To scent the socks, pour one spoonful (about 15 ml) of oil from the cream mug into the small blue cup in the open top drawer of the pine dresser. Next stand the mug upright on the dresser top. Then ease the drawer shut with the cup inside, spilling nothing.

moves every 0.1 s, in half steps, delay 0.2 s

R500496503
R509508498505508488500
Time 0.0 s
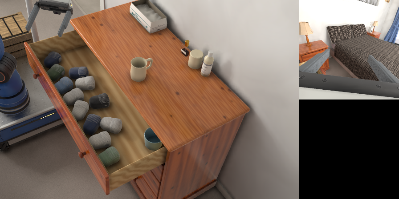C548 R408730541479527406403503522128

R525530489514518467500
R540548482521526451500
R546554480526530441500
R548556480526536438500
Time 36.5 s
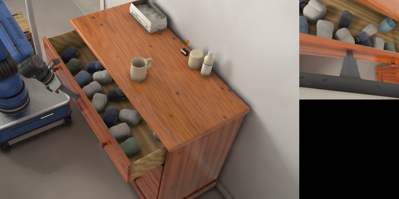C548 R435829541565576504543469415000

R567496548
R567496548505496496500
R568496550505496496500
R568496550506496495500
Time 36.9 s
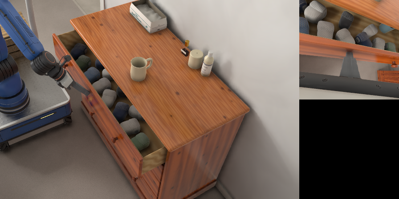C548 R449829550565576507543470415000

R566496549507496496500
R560496546
R558496543505496496500
R549496539505496496500
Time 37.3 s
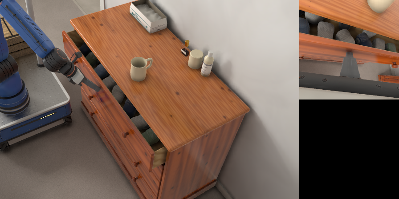C548 R459829557566575508543471415000

R544496536
R536496530
R529496525505496496500
R518496519
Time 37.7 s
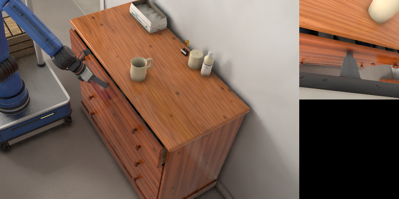C548 R470829563566574510544472415000

R512496514
R508496512
hold
hold
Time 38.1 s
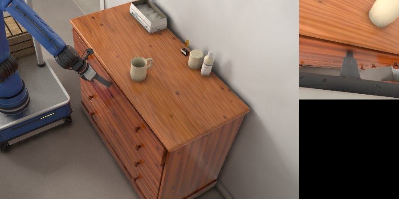C548 R473829565567574511544473415000

R508496512
R509496513
R512496514
hold
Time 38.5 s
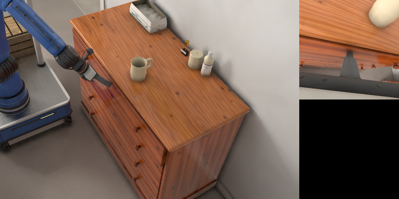C548 R473829565567574511544473414000

R509496513
R509496513
hold
R509496513
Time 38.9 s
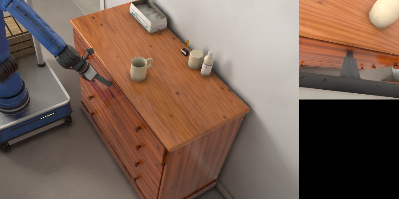C548 R473829566567574511544473414000

R509496513
hold
R509496513
R509496513
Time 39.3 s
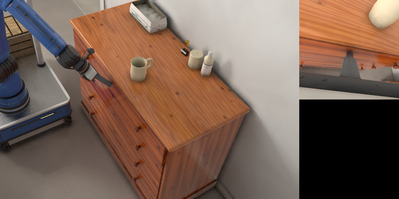C548 R474829566567574511544473414000

R510496515
hold
R509496513
R509496513
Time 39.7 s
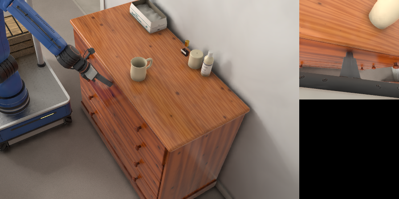C548 R474829566567574511544473414000

hold
R509496513
R509496513
R510496515
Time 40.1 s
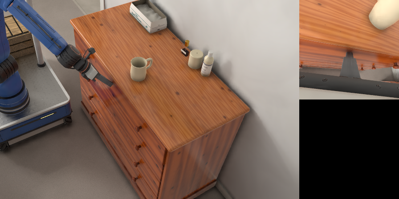C548 R475829566567574511544473414000

hold
R509496513
hold
R510496512
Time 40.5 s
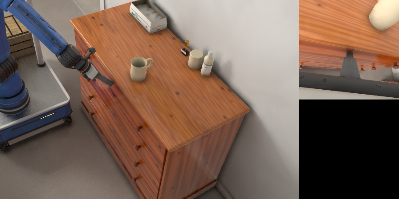C548 R475829567567574511544473414000

hold
R510496512
R509496513
hold
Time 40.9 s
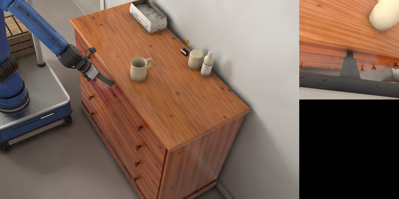C548 R475829567567574511544473415000

R509496513
hold
R510496512
R512496514
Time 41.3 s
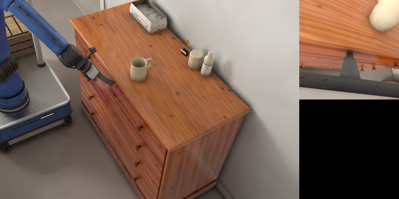C548 R476829567567574511544473414000

hold
hold
R513496515
hold
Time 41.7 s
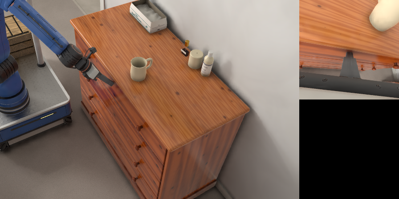C548 R476829567566574511544473415000

R500496503500500500500
R501496504502498499500
hold
hold
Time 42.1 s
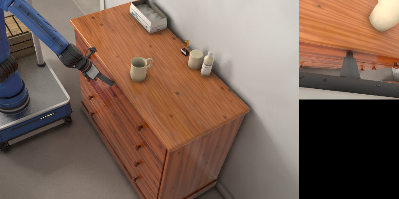C548 R476829567566574510544472414000

R504498505
hold
R498496501502498499500
R478488490
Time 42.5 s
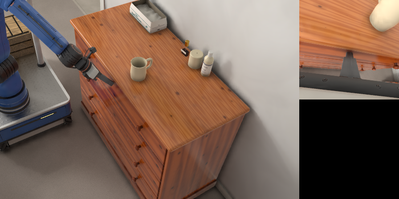C548 R476829567566574511544473415000

R454476474502498499540
R440454464502500499540
R438438461500500500540
R441428461500500500540
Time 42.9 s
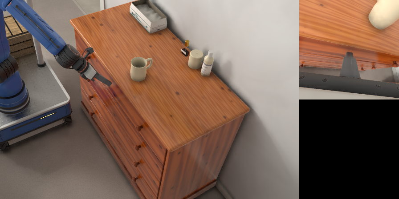C548 R471827565567573512545473415000

R446424464500500500540
R455432472498500501540
R465446480498500501540
R480468488500500500540
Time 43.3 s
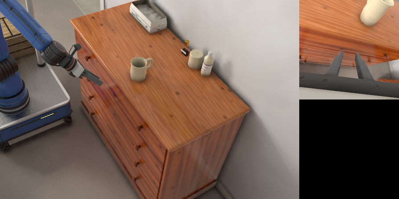C548 R460814557567573513545473415040

R493488495500500500540
R500498500500500500520
hold
hold
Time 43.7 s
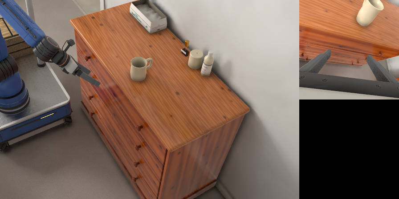C548 R455807554567573513545473415120

hold
hold
hold
hold
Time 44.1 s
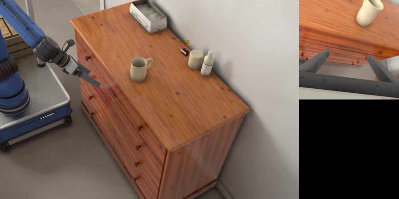C548 R455807554567573513545473415128

hold
hold
hold
hold
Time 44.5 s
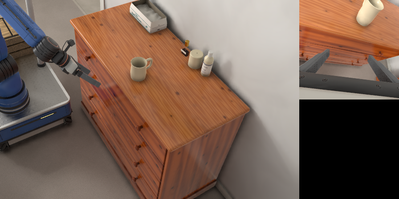C548 R455807554567573513545473415128

hold
hold
hold
hold
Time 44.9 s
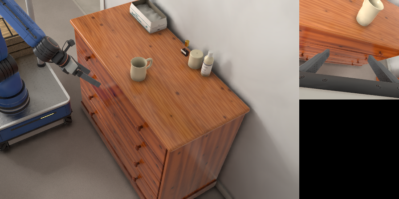C548 R455807554567573513545473415128

hold
hold
hold
hold
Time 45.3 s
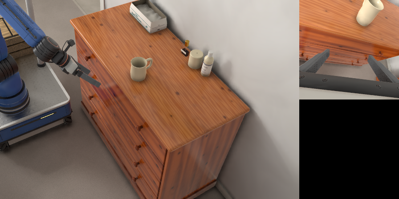C548 R455807554567573513545473415128

done
